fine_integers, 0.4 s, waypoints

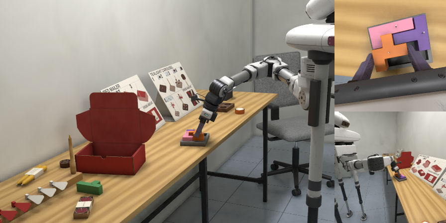R 641 288 54, 33 27 -90, 64 -77 0, 70. Base. Camera -802 1535 639, 78 -58 -25, -61 -79 -5
64061,28845,5425,-27515,-10012,-6225,7040,0,0,0

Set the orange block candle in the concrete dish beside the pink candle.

64017,28932,4057,-27513,-10014,-6229,6448,0,7,0
